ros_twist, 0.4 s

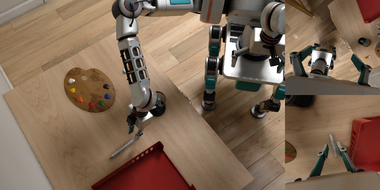R 679 -514 67, 20 -17 -97, 65 76 0, 33. L 487 -92 408, 0 0 -100, 0 -100 0, 144. Camera 1193 -319 1442, -45 -12 -88, -19 98 -4

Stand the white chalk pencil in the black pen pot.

right_twist: {linear: {x: 0.015, y: -0.016, z: -0.083}, angular: {x: 0.00, y: 0.00, z: 0.01}}
right_gripper: {position: 0.030}
left_twist: {linear: {x: 0.000, y: 0.000, z: 0.000}, angular: {x: 0.00, y: 0.00, z: 0.00}}
left_gripper: {position: 0.144}
